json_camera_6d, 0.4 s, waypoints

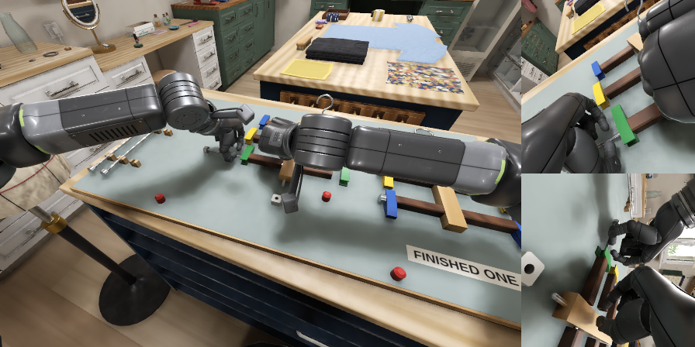R 59 -54 518, 36 5 93, -88 -33 35, 4, tips 15 33 124, 16 60 126, 6 44 74, -10 40 66, -21 39 60. L -63 -49 556, 10 71 69, -30 69 -66, 7, tips 17 -31 106, 18 -62 108, 7 -44 66, -10 -41 58, -22 -40 53. Base. Camera 390, -2 -69 -72
{"right": {"position": [0.059, -0.054, 0.518], "rotation": [-0.327, 0.942, 0.079, -0.875, -0.333, 0.350], "gripper": 0.004, "thumb": [0.015, 0.033, 0.124], "index": [0.016, 0.060, 0.126], "middle": [0.006, 0.044, 0.074], "ring": [-0.010, 0.040, 0.066], "little": [-0.021, 0.039, 0.060]}, "left": {"position": [-0.063, -0.049, 0.556], "rotation": [0.949, 0.138, -0.284, -0.298, 0.686, -0.664], "gripper": 0.007, "thumb": [0.017, -0.031, 0.106], "index": [0.018, -0.062, 0.108], "middle": [0.007, -0.044, 0.066], "ring": [-0.010, -0.041, 0.058], "little": [-0.022, -0.040, 0.053]}, "base": [0.000, 0.000, 0.000]}

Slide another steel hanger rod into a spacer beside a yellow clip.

{"right": {"position": [0.058, -0.055, 0.517], "rotation": [-0.327, 0.942, 0.079, -0.875, -0.333, 0.350], "gripper": 0.003, "thumb": [0.015, 0.034, 0.125], "index": [0.016, 0.060, 0.126], "middle": [0.006, 0.043, 0.075], "ring": [-0.010, 0.040, 0.067], "little": [-0.021, 0.039, 0.060]}, "left": {"position": [-0.149, -0.063, 0.560], "rotation": [0.950, 0.150, -0.273, -0.298, 0.690, -0.660], "gripper": 0.009, "thumb": [0.017, -0.029, 0.106], "index": [0.018, -0.064, 0.108], "middle": [0.006, -0.044, 0.073], "ring": [-0.010, -0.041, 0.064], "little": [-0.022, -0.040, 0.056]}, "base": [0.000, 0.000, 0.000]}
